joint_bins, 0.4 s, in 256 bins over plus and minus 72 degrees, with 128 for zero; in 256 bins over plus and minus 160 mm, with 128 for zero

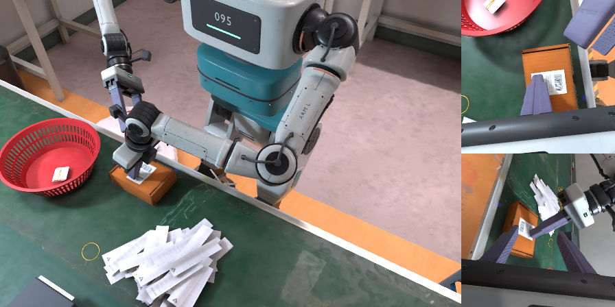R joints 5 91 -44 140 -135 4 -46, 354 -149 134, 50 72 -48, 64 7 76, 80. L joints 58 8 -70 90 -118 83 -11, 429 -97 59, 3 -34 -94, -99 -10 0, 0. Torso joints 328. Base. Camera 797 526 881, -53 -41 -74, -61 79 -1

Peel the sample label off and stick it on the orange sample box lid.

110 150 145 129 146 109 121 160 128 128 128 128 128 128 128 1 128 128 128 128
